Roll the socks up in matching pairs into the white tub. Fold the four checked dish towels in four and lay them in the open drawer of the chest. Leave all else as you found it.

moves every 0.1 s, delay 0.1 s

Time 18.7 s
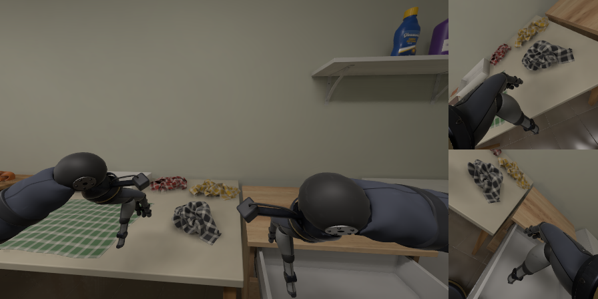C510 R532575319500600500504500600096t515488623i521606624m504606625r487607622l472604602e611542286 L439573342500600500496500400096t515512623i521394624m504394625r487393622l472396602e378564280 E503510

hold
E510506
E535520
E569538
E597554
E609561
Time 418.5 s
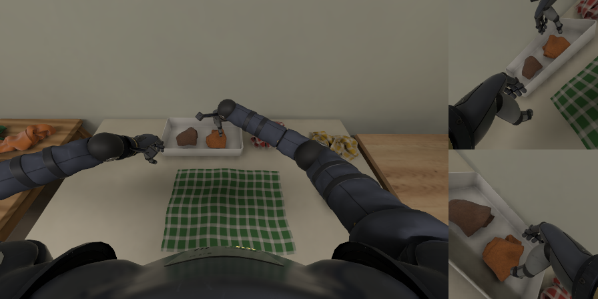C555 R495637378500600500475500597076t515501624i521592625m504592625r487592622l472593608e567591306 L435625328499600500484500401041t515481624i521425626m504425625r487425622l473422609e367564256 E500555

R504488496
hold
hold
hold
Rt500499500i500501500
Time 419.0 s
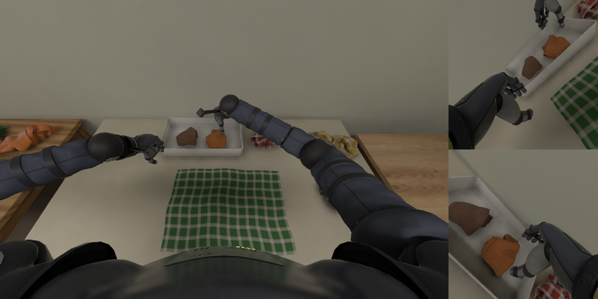C555 R496633376500600500475500597076t515501624i521592625m504592625r487592622l472593608e569591307 L435625328499600500484500401041t515481624i521425626m504425625r487425622l473422609e367564256 E500555

Rt500496500i500505500m500503500r500502500
Rt500491500i500508500m500508500r500506500l500503499
Rt500489499i500508500m500512500r500511500l500507497
Rt500491499i500508499m500511500r500511500l500510495
Rr500508500l500508496
Ri500503499l500505497
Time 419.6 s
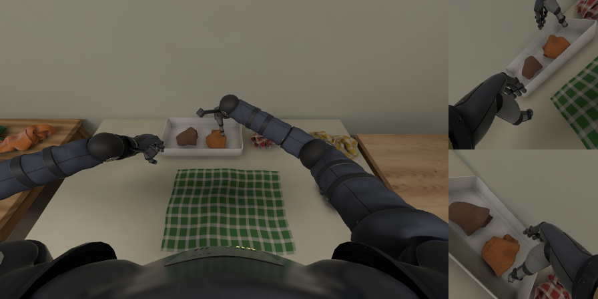C555 R496633376500600499475500597096t515489623i521604625m504605625r487604622l472601604e569591307 L435625328499600500484500401041t515481624i521425626m504425625r487425622l473422609e367564256 E500555

hold
hold
B495500500
B483500500
B467500499
B455500499
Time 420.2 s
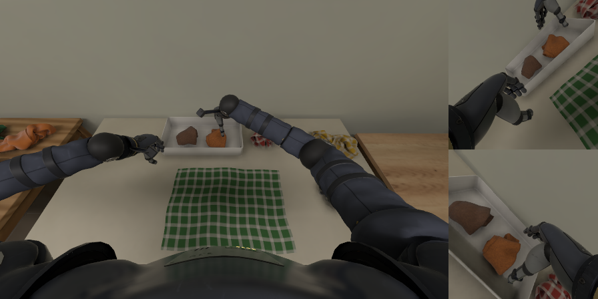C555 R496634376500600499475501597096t515488623i521606624m504606625r487607622l473602603e569591305 L435626327499600500484499401041t515481624i521425626m504425625r487425622l473422609e367564254 E500555

B446500499
B442500500
B443500499
B450500499
B460500499
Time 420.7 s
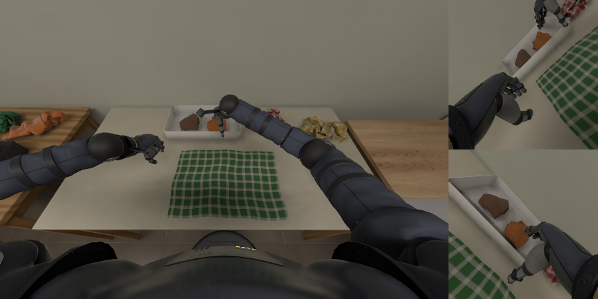C555 R496633377500600500475500597096t515488623i521606624m504606625r487607622l473602603e569591308 L435625328499600501484500401041t515481624i521425626m504425625r487425622l473422609e367565257 E500555

B474500500
B489500500
hold
hold
hold
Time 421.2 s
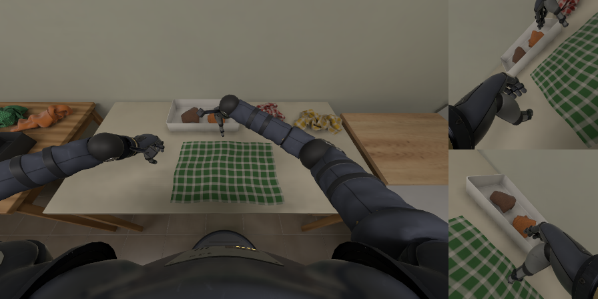C555 R496633377500600500475500597096t515488623i521606624m504606625r487607622l473602603e569591307 L435625328499600501484500401041t515481624i521425626m504425625r487425622l473422609e367565256 E500555

R500498498
hold
hold
hold
R508502496500501500500t500502501i500498501m500498500r500498500l499501500 L502503502500499500500
